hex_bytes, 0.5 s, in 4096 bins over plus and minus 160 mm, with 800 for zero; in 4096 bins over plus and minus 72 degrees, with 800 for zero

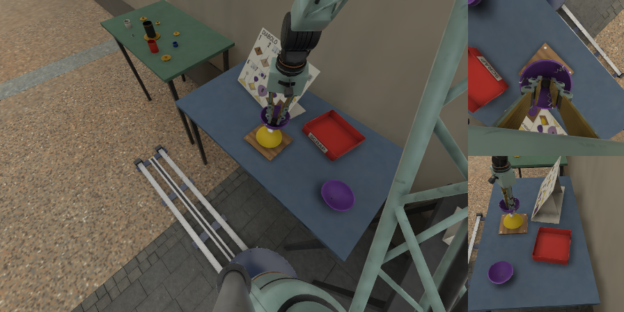R 174 592 515, 0 100 0, -98 0 20, 24. Camera 758, 0 88 48, 100 0 0

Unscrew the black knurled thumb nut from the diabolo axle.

8007FF8007FB7FF305FFF
